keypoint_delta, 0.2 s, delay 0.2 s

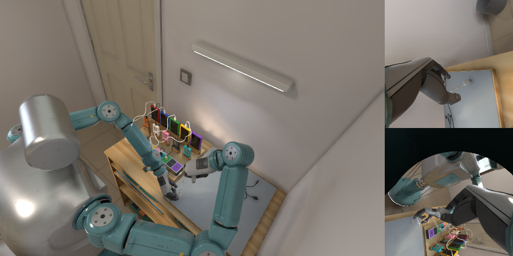R 63 628 379, 0 96 29, -100 0 -1, 2, tips 16 35 125, 16 59 126, 7 45 63. L 3 953 475, 62 78 9, -16 0 99, 32, tips 15 -14 124, 15 -79 125, 7 -44 75. Base. Camera 1843, 6 71 70, 100 -9 0

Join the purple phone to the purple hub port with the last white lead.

R500500500496500500505500500t504526489i505473488m500500500 L490519509521490468513485491t500492500i500510500m500500500
